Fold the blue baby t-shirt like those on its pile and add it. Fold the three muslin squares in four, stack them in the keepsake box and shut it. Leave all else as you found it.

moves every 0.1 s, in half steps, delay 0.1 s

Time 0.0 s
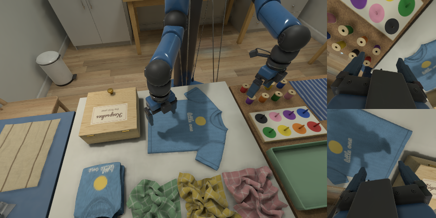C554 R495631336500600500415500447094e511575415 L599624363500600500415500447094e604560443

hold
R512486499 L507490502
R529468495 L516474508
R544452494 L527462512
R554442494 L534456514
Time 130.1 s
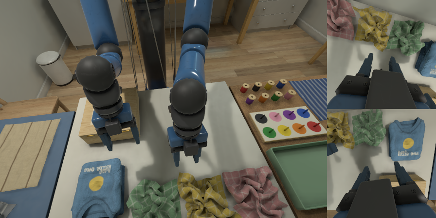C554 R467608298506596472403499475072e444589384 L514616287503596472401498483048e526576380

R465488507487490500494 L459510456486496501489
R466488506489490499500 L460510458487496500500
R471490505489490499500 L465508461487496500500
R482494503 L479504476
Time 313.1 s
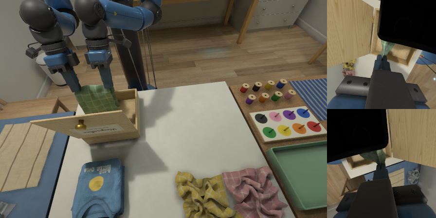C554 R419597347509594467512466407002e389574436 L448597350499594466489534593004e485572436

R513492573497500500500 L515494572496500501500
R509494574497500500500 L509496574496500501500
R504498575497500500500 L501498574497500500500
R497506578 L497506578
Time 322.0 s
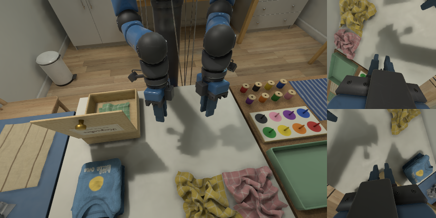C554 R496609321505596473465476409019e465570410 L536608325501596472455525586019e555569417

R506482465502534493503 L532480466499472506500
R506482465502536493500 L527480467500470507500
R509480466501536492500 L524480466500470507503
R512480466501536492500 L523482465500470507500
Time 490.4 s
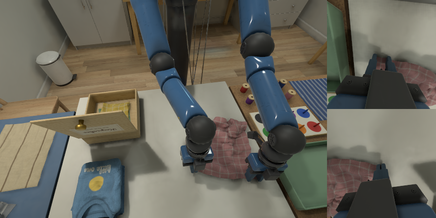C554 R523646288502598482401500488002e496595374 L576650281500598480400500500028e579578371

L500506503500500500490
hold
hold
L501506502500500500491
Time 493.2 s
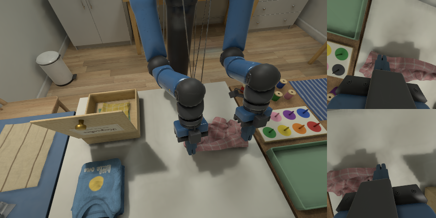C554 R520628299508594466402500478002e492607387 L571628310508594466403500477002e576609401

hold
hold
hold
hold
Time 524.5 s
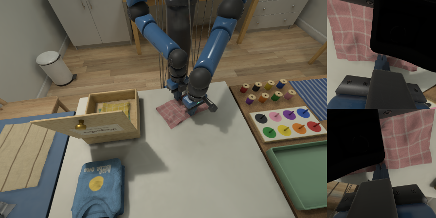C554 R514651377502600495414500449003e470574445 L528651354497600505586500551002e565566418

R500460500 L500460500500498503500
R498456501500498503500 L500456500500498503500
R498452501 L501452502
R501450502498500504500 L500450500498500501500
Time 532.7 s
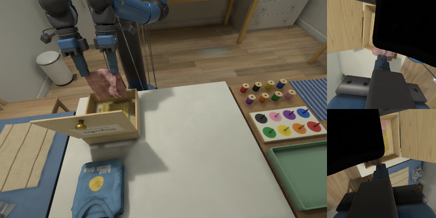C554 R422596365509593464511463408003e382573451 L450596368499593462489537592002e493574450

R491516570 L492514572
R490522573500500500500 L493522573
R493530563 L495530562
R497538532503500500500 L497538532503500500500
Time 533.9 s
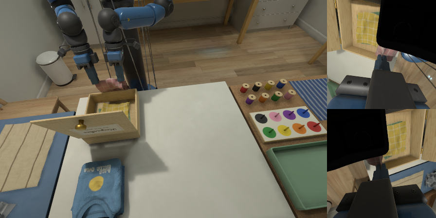C554 R422617372509595471511470405003e378572458 L449617376498595470489529595002e497574457

R509540426510500503500 L510540427508500501500
R507540434508500501500 L509540433508500501500
R505538438507500500500 L507538437507500500500
R506534442507500500500 L506534442507498500500
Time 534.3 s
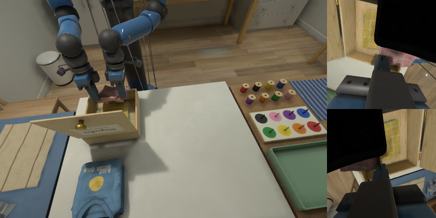C554 R424626356508597478512477403003e387574442 L451626359497597477489522597002e490574444

R507530450508500501500 L506530448506498501500
R506526455507500502500 L506526455506500501500
R505526461506500501500 L505526461506500501500
R503528468 L504528469506500501500
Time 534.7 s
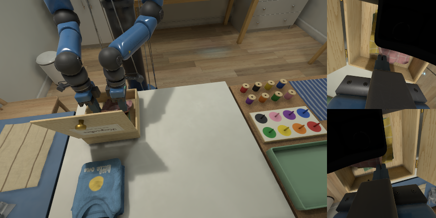C554 R425633344507598484512483402003e393573428 L453634348497598482488517598002e486571432

R502532473503500500500 L503532475
R503530480 L501530479
R502526486 L502526486501500502500
R500516493500500500500 L501514492
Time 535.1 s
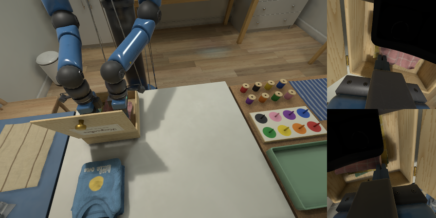C554 R426640338507599487512486402003e395572420 L454640342497599485488514598002e484569424

hold
hold
hold
R501498502500500500513 L501500502500500500514
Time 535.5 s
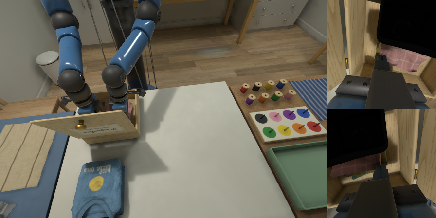C554 R426642337507599487512486402003e395571419 L454642340496599486488514598002e483568422

hold
R500500500
hold
hold
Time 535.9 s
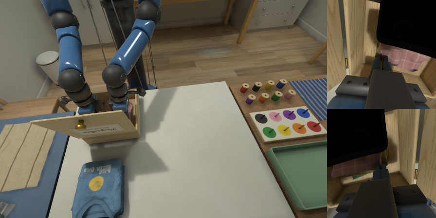C554 R426642337507599487512486402011e395571419 L454642340496599485488514598016e483568422

hold
R500498497 L500498497
R501496492 L500496490
R502492486 L502492486
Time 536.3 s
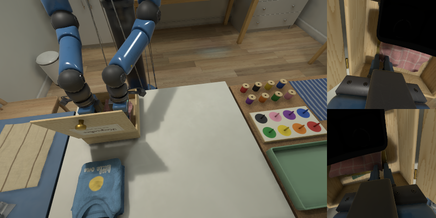C554 R426642336507599487512486402016e396571419 L454642340496599486488514598016e483568422

R502490483 L502488486
R501480489496500501500 L500480490496500498500
R502464496489500499500 L499466496489500499500
R501450502483500498500 L500450503483500498500
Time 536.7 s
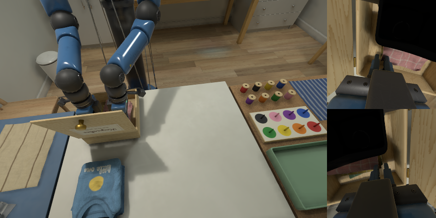C554 R426640334507599486512485402016e396571417 L454640337496599484488515598016e483567420

R500436503482500499500 L501436504482500496500
R498424507486500498500 L500426507486500498500
R499418511 L499418511
R498420517 L497418515
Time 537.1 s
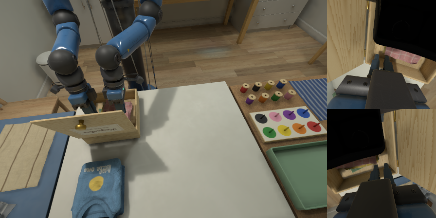C554 R426626334509596474512473404016e394573424 L454626338498596473488527596016e485570428

R498424517500500500500 L496424518
R498444514 L499446516
R499476508 L499474508
R500496503 L500494503
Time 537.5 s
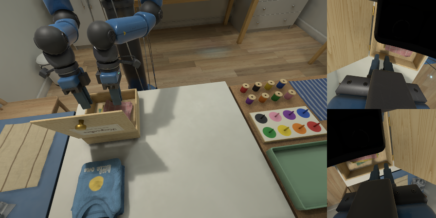C554 R426610338509596473511472405016e393573426 L454610342498596472488527595016e485571430

hold
R500500500
hold
hold
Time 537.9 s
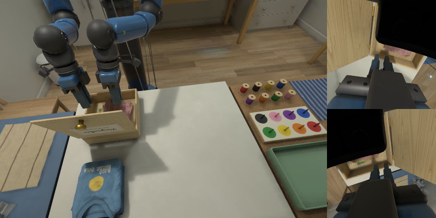C554 R426610338509596473511472405016e393573426 L454610342498596472488527596016e485571430

L499500498
hold
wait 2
R500496500 L500496500
R500482500e500482500 L500482500e501482502
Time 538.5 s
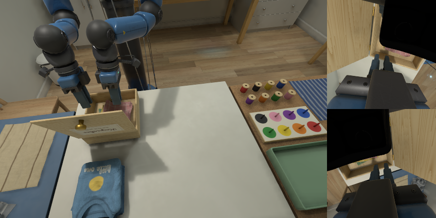C554 R426610338509596473511473405016e393573426 L453610341498596472488527596016e485570430

R500464500e500464500 L500464500e501464502
R500454500e500456500 L501454502e500456500
R501452502e502458499 L500452503e500458500
R501456502e500460500 L498456501e500460500
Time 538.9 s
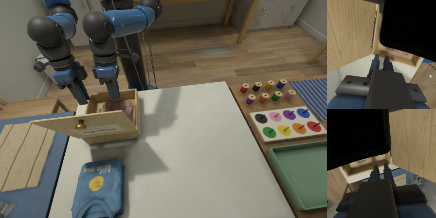C554 R426603338509596473511472405016e393567426 L454603341498596472488527596016e485564429

R500468500e500460503 L500468500e501460502
R500486500e500476503 L500486500e501476502
hold
R500500500 L500500500
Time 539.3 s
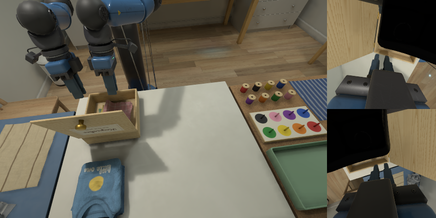C554 R426596338509596473511472405016e393559426 L453596341498596472488527596016e485556430

hold
hold
R496484498499514498500 L515496506500492500500
R494470495499528496504 L531494511501482502500
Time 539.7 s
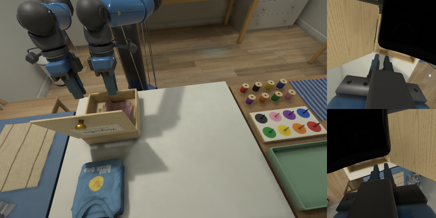C554 R426596338509596473511473405016e393559426 L453596341498596472488527596016e485557430

R492462493498534494500 L541492517502478503500
R491458492498534494505 L545492519502478503500
R493456490500534493500 L549492518501478502500
R494456489500532493503 L550492520501480502500
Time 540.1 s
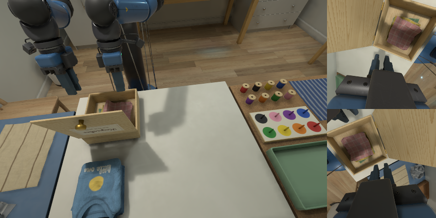C554 R424589337506595470488471405021e394559425 L462595345500596473474526593016e488558433

R497462487500532493500 L551494521501480502500
R505464484500534493503 L551496521502478503500
R513464480500534490500 L553498523502476503500
R517466477499534488500 L555500523501476504500
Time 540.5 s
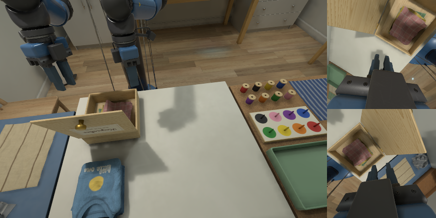C554 R423581334504595469466472410027e396558420 L471594348502597474461524589016e491559438

R522468473499534488500 L558502526501474504500
R524468469499532488505 L559504531499472506500
R526472468500532487500 L560504532499470506500
R527476467500534487503 L561506534500470507500
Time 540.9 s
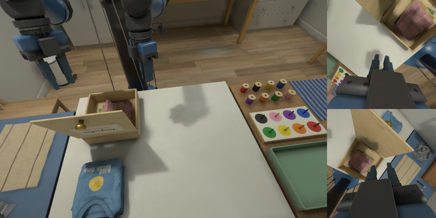C554 R428573328504594467439476424032e399555412 L485594355503597475441522578016e494560445

R526482465503534490500 L557506535500472507500
R524488462506532491504 L551506531499472506500
R524492459511532491500 L545506526499472506500
R524492456515532493504 L538506524499472506504
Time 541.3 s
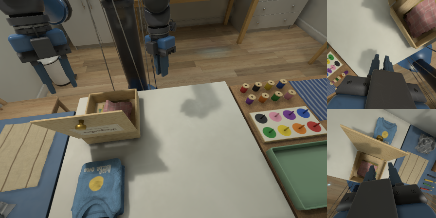C554 R434569320503595468420484442039e404551403 L498595362503597476424518563016e495560453

R526494455516530495500 L531506521500472507500
R525496453516530495503 L529508521502472506508
R522496456518530494500 L527510519502472506500
R516498458519528495500 L525510519502472506503
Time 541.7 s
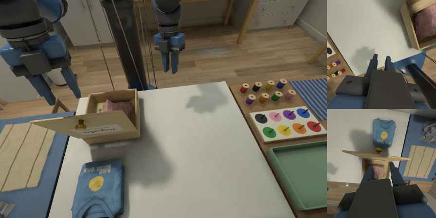C554 R440568310501598480408493462046e410541389 L505597367503597477412514545024e494560457

R514508462524524499500 L521508517502474506500
R512518463530520503500 L518506514501474504503
R508520471527516502500 L513506510501478504500
R505516481522512503503 L510504507501482504500
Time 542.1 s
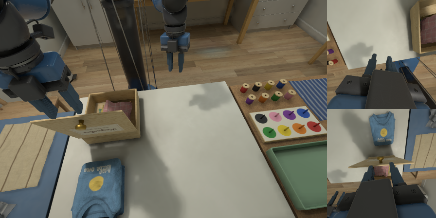C554 R443570301500600499402499479046e414526375 L510599371503598479404509526030e494560460

R505516486520510503500 L508504507501484504500
R501510492514508502500 L505502506500488503500
hold
R501500502 L500498500500498500500
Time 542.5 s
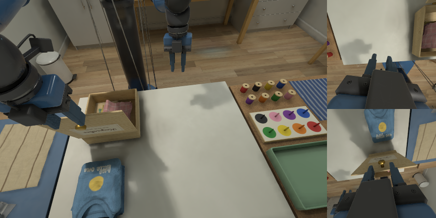C554 R444573297498599514401500487049e417510364 L512600372503598479401506514030e493560460

L500498500
hold
hold
R500518503500500500496
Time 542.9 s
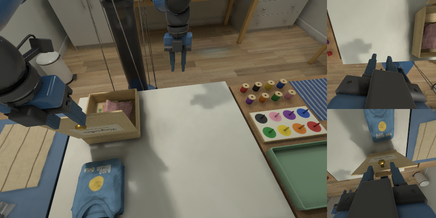C554 R444573298498599514401500488049e417509364 L512600372503598479401506513030e493560460

R499534506500500500494
R499544508
R500546507500500500497
R500540507
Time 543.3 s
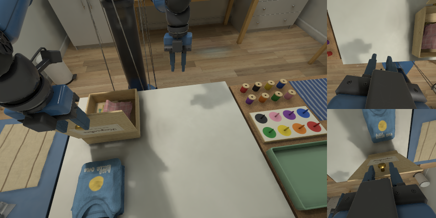C554 R444581299498599514401500488040e417510364 L512600372503598479401506513030e493560460

R501528504
hold
R500502500
hold
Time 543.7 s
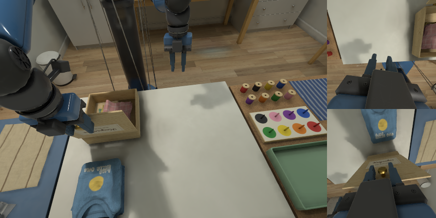C554 R444586299498599514401500488040e417508364 L512600372503598479401506513030e493560460

R500500500500500500479
hold
hold
hold
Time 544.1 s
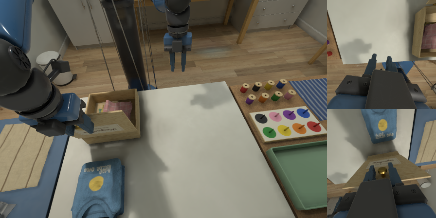C554 R444586299498599514401500488032e418508363 L512600372503598479401506513030e493560460

hold
hold
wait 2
R499498506496500498500
R498494514492500499500
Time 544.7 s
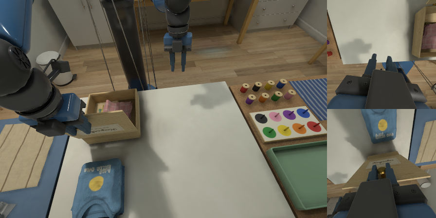C554 R444586299498599514401500488025e418508363 L512600372503598479401506513030e493560460

R498492524486500498500
R496490531483500498500
R496488538483500498500
R494488542483500498500
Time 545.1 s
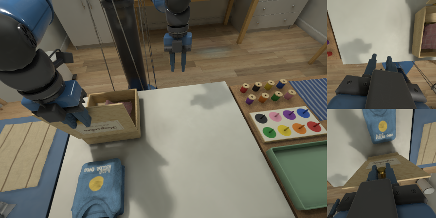C554 R444584304500600502401500488025e414527375 L512600372503598479401506513030e493560460

R494490545482500499500
R494492548482500499500
R495494549483500498500
R493496550485500497500
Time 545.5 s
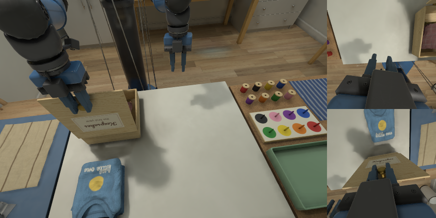C554 R442582313501599490401500488025e410542390 L512600372503598479401506513030e493560460

R494500555486500498500
R494502558489500499500
R494506558492500499500
R494508558492500499500
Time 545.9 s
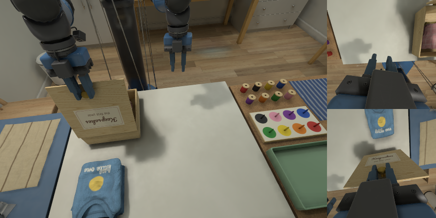C554 R441582325502598479401500488025e406551405 L512600372503598479401506513030e493560460

R494510558494500499500
R494512558494500499500
R494518555494500499500
R493522553496500501500
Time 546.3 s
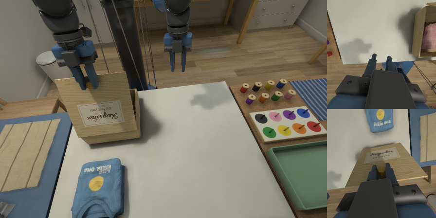C554 R439585338503596473401500488025e401557418 L512600372503598479401506513030e493560460

R493522550497500500500
R496520544497500500500
R498512527
hold
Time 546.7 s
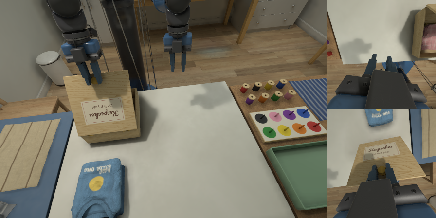C554 R438590347503595470401500488025e395559429 L512600372503598479401506513030e493560460

R500498503500500500500
hold
R500500503
R499508511
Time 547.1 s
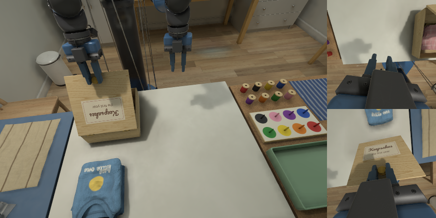C554 R438591348503595470401500488025e395560430 L512600372503598479401506513030e493560460

R497516522497500500500
R496524531494500499500
R495530536494500499500
R496538538494500499500
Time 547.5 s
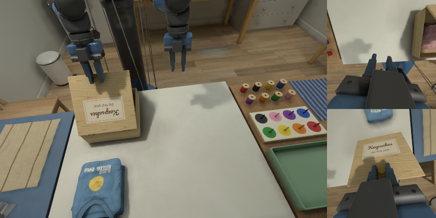C554 R438595354504594467401500488025e392560435 L512600372503598479401506513030e493560460

R496542538494500499500
R495544536494500499500
R496546534494498499500
R496548528492498499500
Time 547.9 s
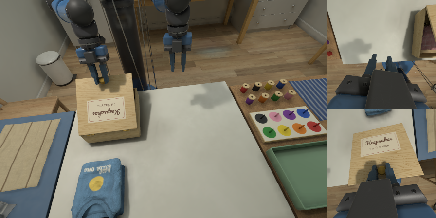C554 R437603361504593463401500488025e385560444 L512600372503598479401506513030e493560460

R497548525492500499500
R497548522492500499500
R497544520492500499500
R497542515490500500500
